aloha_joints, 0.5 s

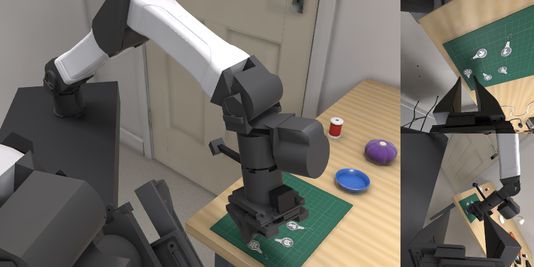R joints -29 -36 145 72 29 47, 211 -195 221, 41 77 -49, 81 -6 58, 75. L joints 50 55 56 54 87 -15, 386 -91 33, 12 -24 -96, 91 41 1, 28. Camera 236 -559 557, 11 82 -56, 99 -14 0
[0.878, 0.961, 0.971, 0.948, 1.511, -0.263, 0.37, -0.503, -0.636, 2.539, 1.258, 0.509, 0.818, 1.00]

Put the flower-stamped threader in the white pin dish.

[0.872, 0.978, 1.009, 0.889, 1.493, -0.267, 0.37, -0.503, -0.636, 2.539, 1.258, 0.509, 0.818, 1.00]
